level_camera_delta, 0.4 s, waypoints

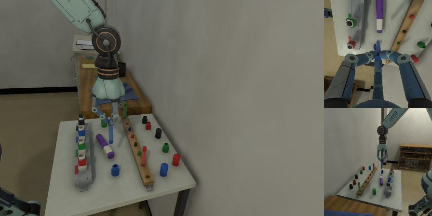R -135 336 528, 2 100 -1, 100 -2 10, 7, tips 0 -10 145, 10 6 145, -10 6 146. Base. Camera 519, 5 46 89, 99 -11 0

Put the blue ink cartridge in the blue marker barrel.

R369476571501500501512t500522486i472484477m529483476 B500500500
